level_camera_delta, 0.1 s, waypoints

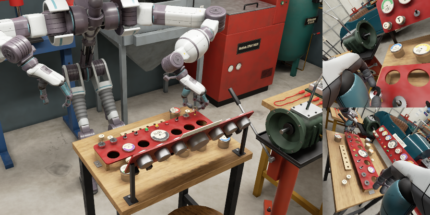R -407 735 1256, 0 100 1, 98 0 -21, 66, tips 21 15 153, 34 101 155, 9 101 154. L 190 899 1501, 8 100 -3, -94 9 34, 13, tips 24 -34 134, 26 -80 135, 9 -55 79. Base. Camera 1806, 1 51 86, 100 -3 0

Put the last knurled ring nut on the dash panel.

R500501499500500500499t500500500i500500500 L504503506500501500487t500492496i501509496m500500500 B500500500
